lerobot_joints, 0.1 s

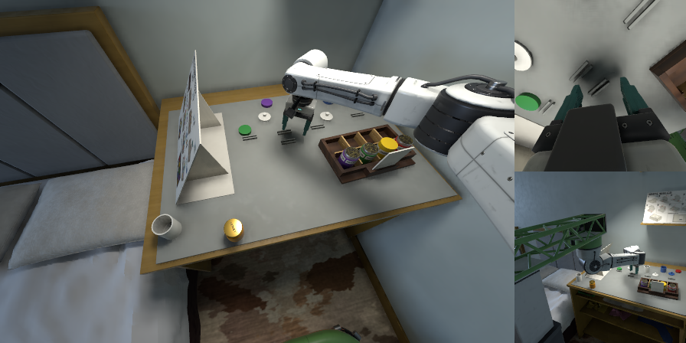R joints 35 78 -98 71 81 -79 71, 965 -64 65, 0 0 -100, -55 -83 0, 72. Torso joints 435. Base. Head -12 58. Camera 510 181 542, 52 -11 -85, -21 -98 0
{"j1.pos": 35.4, "j2.pos": 78.4, "j3.pos": -97.6, "j4.pos": 71.2, "j5.pos": 81.5, "j6.pos": -79.2, "j7.pos": 70.7, "grip.pos": 76, "t1.pos": 435.1, "forward.pos": 0.0, "left.pos": 0.0, "turn_left.pos": 0.0, "pan.pos": -11.9, "tilt.pos": 58.0}

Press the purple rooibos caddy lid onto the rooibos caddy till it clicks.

{"j1.pos": 35.4, "j2.pos": 78.4, "j3.pos": -97.6, "j4.pos": 71.1, "j5.pos": 81.5, "j6.pos": -79.1, "j7.pos": 70.7, "grip.pos": 76, "t1.pos": 435.1, "forward.pos": 1.5, "left.pos": 0.0, "turn_left.pos": 0.0, "pan.pos": -12.0, "tilt.pos": 58.0}
